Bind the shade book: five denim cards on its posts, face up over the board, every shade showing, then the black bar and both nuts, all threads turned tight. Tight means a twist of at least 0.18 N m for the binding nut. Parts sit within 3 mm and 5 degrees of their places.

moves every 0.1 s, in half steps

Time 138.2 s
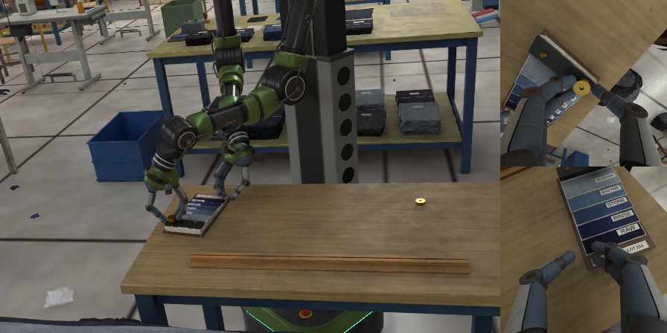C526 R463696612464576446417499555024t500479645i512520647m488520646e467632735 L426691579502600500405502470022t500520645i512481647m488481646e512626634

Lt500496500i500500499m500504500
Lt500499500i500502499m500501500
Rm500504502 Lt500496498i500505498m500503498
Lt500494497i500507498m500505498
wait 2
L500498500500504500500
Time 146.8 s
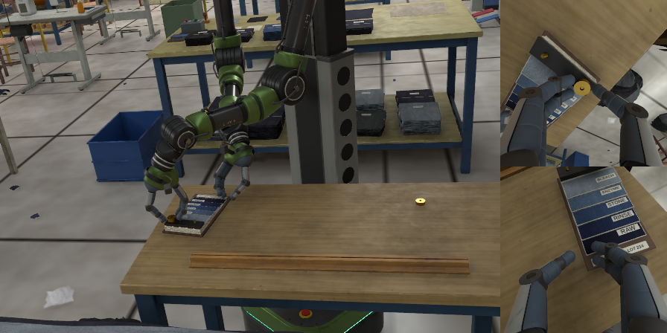C526 R463696612464576446417500555024t500479645i512520647m488520647e467632735 L426691579503600500405503470024t500521646i512480647m488480647e512626634

Lt500495500i500505500m500506500
Lt500495500i500505500m500505500
L501498502t500495498i500504498m500505498
Lt500490496i500508497m500509497
Lt500486493i500511495m500512494
Lt500486494i500511496m500512495
L501498502500502500500t500485494i500512496m500513495
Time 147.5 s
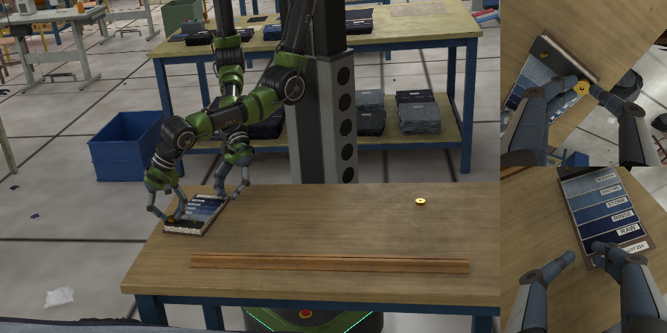C526 R463696612464576446417500555024t500479645i512520647m488520647e467632735 L426691579503600500405503470016t500516645i512483646m488484646e511626634

Rm500504503 L501498502500510500500
L502498504500542500500
L502498504502582499500
Rm500504502 L502498504502618499500
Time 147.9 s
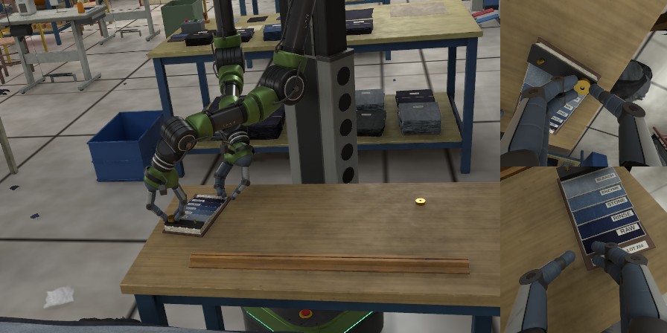C526 R463695612464576446417500555024t500479645i512520647m488520647e467632735 L426691579504600499400504494015t500516645i512483646m488485646e511625633

L502498504502638499500
L502498504503648501500
L502498504503650501500i500513495m500510496
L501498502503652501500
